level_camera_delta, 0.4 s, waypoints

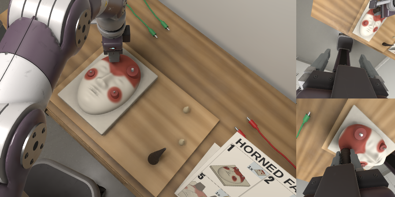R -55 753 418, -1 100 0, 8 0 -100, 31. L -282 492 300, 0 100 0, 91 0 -42, 94. Base. Camera 857, 6 94 35, 100 -6 0

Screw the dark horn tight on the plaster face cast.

R500500500499604500470 L500500500 B500500500
